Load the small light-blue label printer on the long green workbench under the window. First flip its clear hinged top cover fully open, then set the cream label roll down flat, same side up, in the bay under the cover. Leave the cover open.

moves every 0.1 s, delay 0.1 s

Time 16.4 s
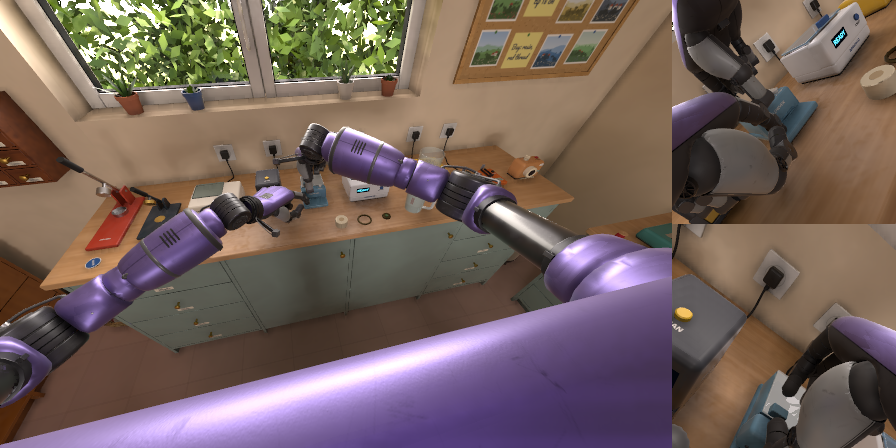C546 R465657463497599510477490597020t529550695i529615698m511576630r483570616l463568605e585595363 L451675422512595527464530412000t557363666i550309712m509430612r482434603l462434596e347628281

L499530500487499507500
R501501501 L498533500486499508500i500502502e519486529
R501502503 L499534500
R500502507 L499534501485499509500
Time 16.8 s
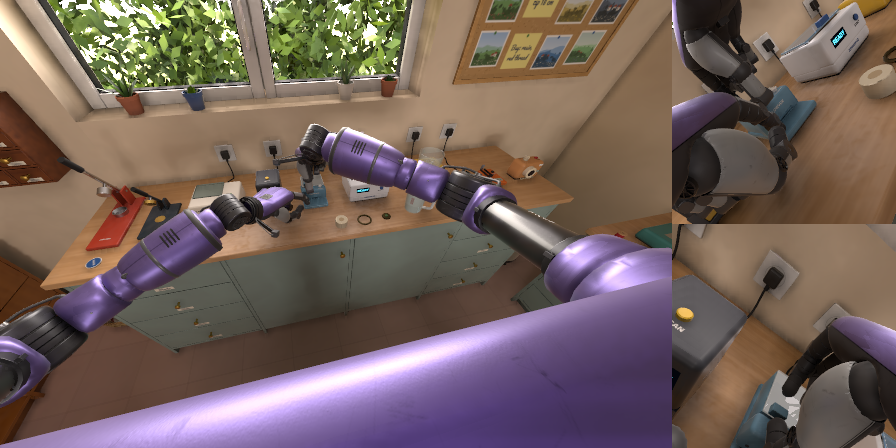C546 R466656464497599510477489597020t529550696i529615698m511576630r483570616l463568605e585596364 L451676422513595527464530412000t557363666i550305711m509430612r482434603l462434596e347627282

R498501511 L500532502i500507503
R498502513 L501531502i500509504
R498501512 L502531501i500511504
R499501512501500500500t500505499 L502530501i500512505
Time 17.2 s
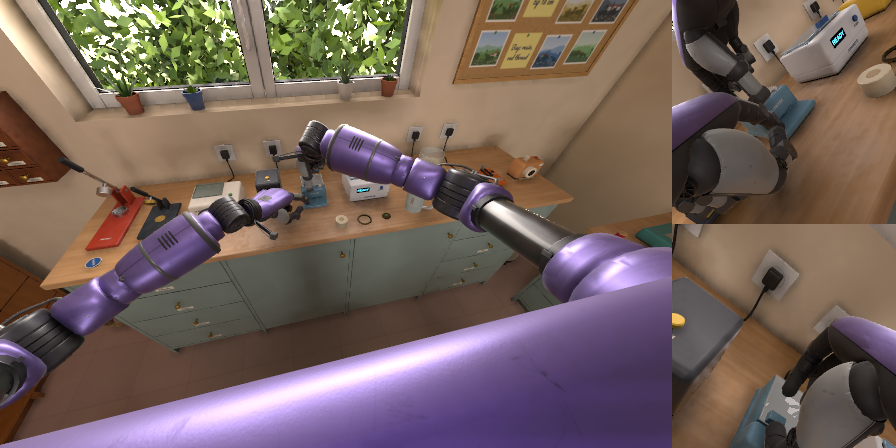C546 R465656467498600509477490597026t529543697i529615698m511576630r483570616l463568605e582594364 L450677421514595527464531412000t557363666i550302710m509430612r482434603l462434596e346628281

R499501511t500509498 L501530501i501514506
R500501509t501513497 Li501515506
R500499508t501517497e486495501 Li501518507
R501498507t502519496 Li501519508
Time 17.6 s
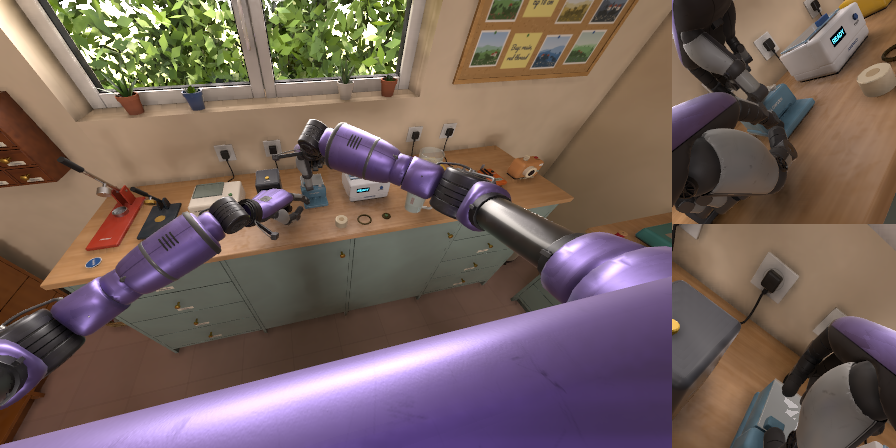C546 R464656469498600510477490597031t528538697i529615698m511576630r483570616l463568605e580594364 L450677421514595527465530411000t557363666i550299709m509430612r482434603l462434596e346628281

R501496508t503521496 Li501521508
R500495508t503522495
R499492507t503523494 Li501527509
R500490506t503525493 L501529500i500529510
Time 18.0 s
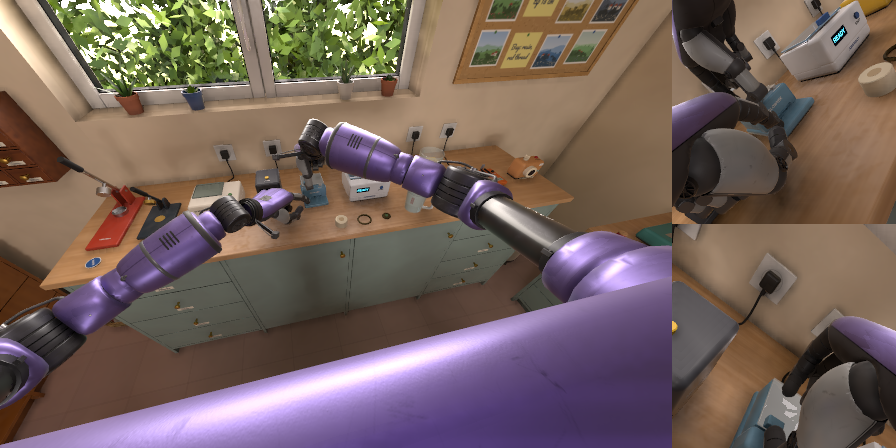C546 R464655469498599511477489597028t528541698i529615698m511576630r483570616l463568605e581593364 L450677421513595527465530411000t557363666i551297708m509430612r482434603l462434596e346628281

R500487504t503525493 Li500530510
R500482502t503525492 L500529499i500529510
R500485500t504523493 L499529500486501510500i500530510
R501490497 L499527501487501509500i500532510
